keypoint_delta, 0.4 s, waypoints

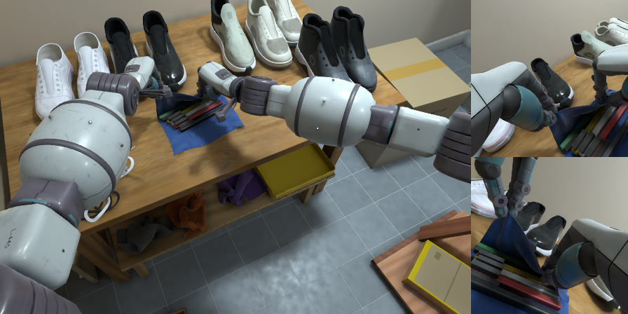R -83 690 694, -32 88 34, -50 -46 73, 0, tips 22 47 155, 30 63 155, 6 60 154. L -205 631 637, 12 94 31, 16 29 -94, 0, tips 22 -52 154, 30 -67 156, 6 -60 154. Base. Camera 1495, 1 83 56, 100 -1 0

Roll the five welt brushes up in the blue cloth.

R499493505502503496501503496t501521493i500489496m500496498 L500500500t501484494i499512495m500505498
